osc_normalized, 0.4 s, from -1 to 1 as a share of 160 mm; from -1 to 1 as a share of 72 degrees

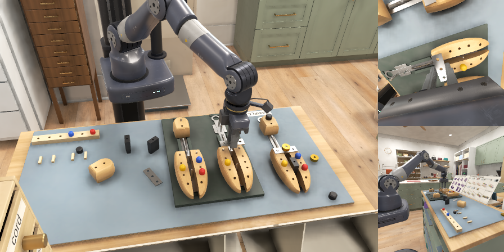R 640 213 98, 0 0 -100, 99 -17 0, 24. Base. Camera 1285 -153 766, -72 25 -64, 32 95 1

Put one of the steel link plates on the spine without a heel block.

[0.001, 0.001, -0.016, 0.000, 0.000, 0.000, 0.68, 0.000, 0.000, 0.000]
